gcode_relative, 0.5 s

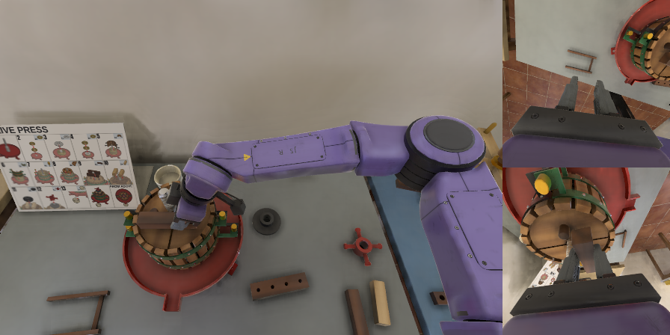R 374 163 255, 0 47 -88, -100 0 0, 29. L 270 461 362, 0 0 -100, 17 -98 0, 32. Base. Head 0 52. Camera 126 0 756, 62 0 -79, 0 -100 0

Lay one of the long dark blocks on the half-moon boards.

T1 G91 G1 X1.2 Y-0.9 Z-9.4 A0.0 B0.0 C0.0 S0.0
